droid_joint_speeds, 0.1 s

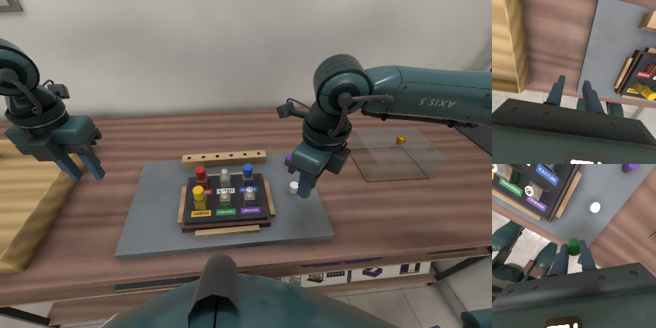R joints 94 47 -89 124 -85 92 -149, 364 -156 144, 0 0 -100, 71 -71 0, 21. L joints 94 61 -86 110 -86 96 -134, 430 278 161, 1 0 -100, -6 -100 0, 34. Torso joints 349. Base. Camera 110 -9 479, 70 -7 -71, -10 -99 0

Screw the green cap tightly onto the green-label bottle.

[0.03, -0.76, 0.01, -0.46, 0.03, -0.01, -0.34, 1.00, 0.00, 0.00, 0.00, 0.01, 0.00, 0.00, 0.01, 0.69, 0.000, 0.000, 0.000, 0.00]
